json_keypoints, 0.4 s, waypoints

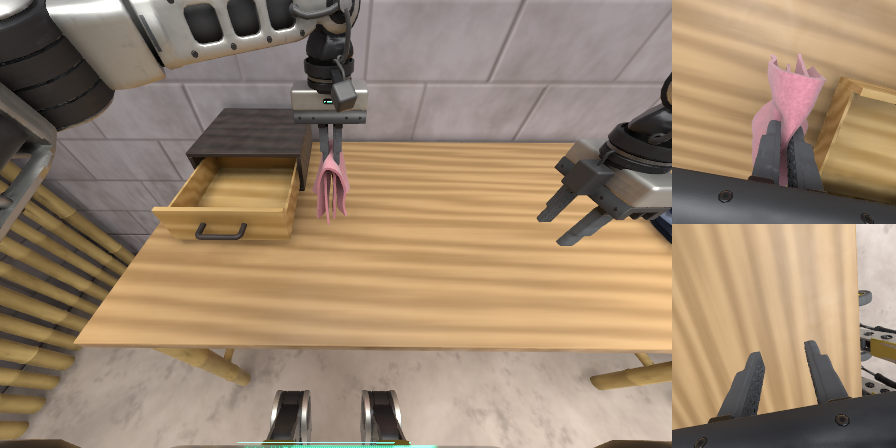R 355 -355 967, -1 0 -100, -100 -1 1, 40. L 490 9 1007, 0 0 -100, 0 100 0, 8. Base. Head 0 48. Camera 119 0 1236, 67 0 -74, 0 -100 0
{"right": {"points": [356.4, -354.8, 1086.5, 385.4, -354.5, 966.3, 325.6, -355.2, 966.8]}, "left": {"points": [490.4, 9.9, 1127.0, 490.3, 23.6, 1006.9, 490.2, -4.8, 1007.0]}, "base": [0.0, 0.0, 0.000], "head": [0.001, 0.839]}

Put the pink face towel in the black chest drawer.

{"right": {"points": [356.4, -354.7, 1086.2, 385.3, -354.4, 966.0, 325.5, -355.0, 966.5]}, "left": {"points": [503.9, 14.8, 1127.0, 503.7, 26.4, 1006.9, 503.7, 2.3, 1007.0]}, "base": [0.2, 0.0, 0.000]}
